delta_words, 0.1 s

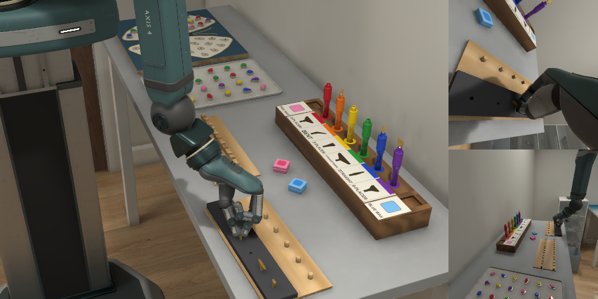R 24 715 836, 0 94 -33, 98 -6 -17, 0, tips 15 41 124, 17 53 125, 6 44 71. Base. Camera 747, 0 55 84, 100 1 0

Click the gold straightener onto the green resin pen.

R right 0 tipaway 0t501504498i501495498m500500498 B500500500
